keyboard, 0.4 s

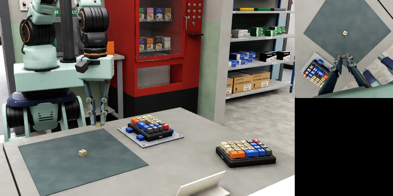R -144 308 836, 0 100 0, -100 0 3, 15. Camera 385, 0 28 96, 100 0 0

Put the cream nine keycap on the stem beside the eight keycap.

> d97 w35 e37 x5
